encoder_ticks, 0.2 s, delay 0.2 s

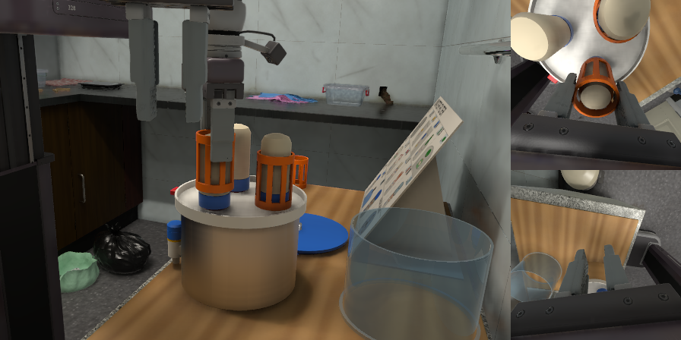R joints 26 36 26 78 0 40 -135, 470 -388 328, 0 -1 -100, -94 -33 0, 26. L joints -43 50 31 62 0 37 -102, 407 -136 236, 0 1 -100, 57 -82 -1, 54. Torso joints 932. Base. Camera 636 -704 375, -28 92 -27, 95 30 4
2341,2457,2346,2930,2044,2502,512,26,1557,2618,2402,2755,2047,2468,891,54,932,0,0,2048

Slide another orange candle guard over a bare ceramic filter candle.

2341,2457,2346,2930,2044,2502,512,26,1557,2658,2403,2732,2047,2449,891,50,932,0,0,2048
